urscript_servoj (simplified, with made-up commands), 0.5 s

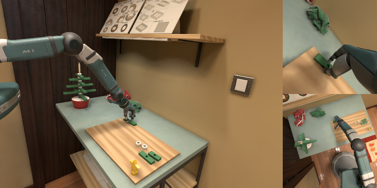R joints -19 70 74 -1 -8, 702 234 27, 4 -8 -100, 90 43 0, 10, tips 15 29 124, 16 65 125, 6 44 69. Torso joints 756. Base. Camera 413 -659 520, 35 88 -30, 93 -35 8
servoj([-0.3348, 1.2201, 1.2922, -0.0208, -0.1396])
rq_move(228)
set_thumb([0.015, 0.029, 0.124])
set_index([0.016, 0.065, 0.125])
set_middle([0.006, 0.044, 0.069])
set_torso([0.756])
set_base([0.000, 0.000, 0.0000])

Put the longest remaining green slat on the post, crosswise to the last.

servoj([-0.3546, 1.2143, 1.3326, -0.1078, -0.4630])
rq_move(255)
set_thumb([0.016, 0.041, 0.121])
set_index([0.017, 0.054, 0.122])
set_middle([0.006, 0.044, 0.064])
